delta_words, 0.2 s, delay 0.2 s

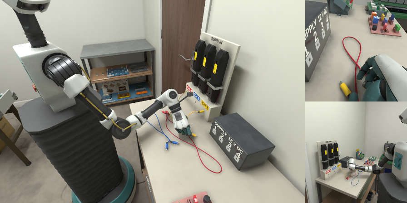R 185 625 564, 48 88 0, 0 0 -100, 16, tips 17 25 106, 17 69 108, 7 44 74, -10 40 66, -21 39 60. Base. Camera 660, -2 59 81, 100 3 0

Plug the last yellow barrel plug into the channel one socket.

R right 11 down 13 tipleft 1 open 1t500499501i500500500m500500500r500500500l500500500 B500500500
